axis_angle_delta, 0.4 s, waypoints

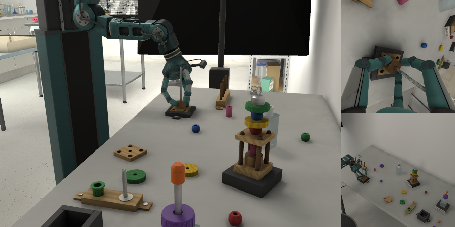R 399 132 44, 55 -28 -79, 25 -84 47, 30, tips 0 -27 152, 14 8 149, -23 13 151. Base. Camera 1193 -589 372, -72 61 -33, 65 76 -1

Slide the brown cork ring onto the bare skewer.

position: 0.0 0.0 0.2; gripper: 3.3; thumb: 0.0 -0.2 0.0; index: 0.2 0.1 0.0; middle: -0.1 0.0 0.0
base: 0.0 0.0 0.0
